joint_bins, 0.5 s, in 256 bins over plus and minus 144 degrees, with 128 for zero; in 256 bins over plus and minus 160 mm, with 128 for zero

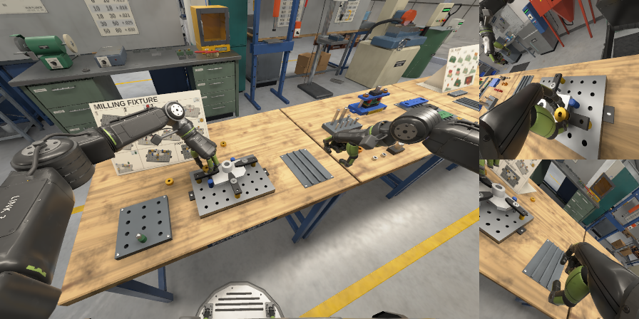R joints 101 76 -103 107 87 -50 8, 491 -333 165, 0 0 -100, 91 42 0, 21, tips 16 21 106, 17 72 108, 6 44 74, -10 40 66, -21 39 60. L joints 84 29 -91 63 124 -80 -87, 517 118 96, -1 0 -100, 45 90 0, 24, tips 15 -27 124, 24 -65 125, 6 -67 124, -10 -43 56, -22 -41 51. Torso joints 460. Base. Head -1 46. Camera 104 -3 570, 69 -1 -72, -2 -100 0

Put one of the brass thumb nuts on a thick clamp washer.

128 128 128 128 128 128 128 56 128 128 128 128 128 128 128 128 128 128 128 128 128 128 128 129 120 125 116 128 114 107 25 128 128 128 128 128 128 128 128 128 128 128 128 128 128 128 128 128 128 128 128 128
